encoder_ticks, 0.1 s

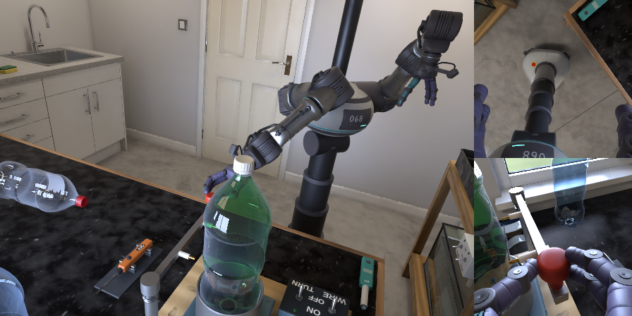R joints 118 4 -56 99 6 25 135, 352 -549 248, 44 -83 -34, -89 -46 0, 17, tips 0 -14 96, 8 14 96, -8 14 97. L joints 139 -15 60 33 150 110 -44, 324 -35 416, 0 0 -100, 0 -100 0, 83, tips 0 50 96, 8 -49 97, -8 -49 97. Torso joints 406. Camera 864 -734 615, -81 36 -45, 37 93 8
3391,2095,1415,3170,2116,2338,3585,17,0,-14,96,8,14,96,-8,14,97,3635,1875,2732,2424,3759,3300,1548,83,0,50,96,8,-49,97,-8,-49,97,406

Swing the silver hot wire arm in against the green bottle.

3392,2094,1414,3171,2115,2338,3584,2,0,-12,95,8,11,95,-8,12,96,3635,1874,2732,2423,3759,3300,1548,83,0,50,96,8,-49,97,-8,-49,97,406
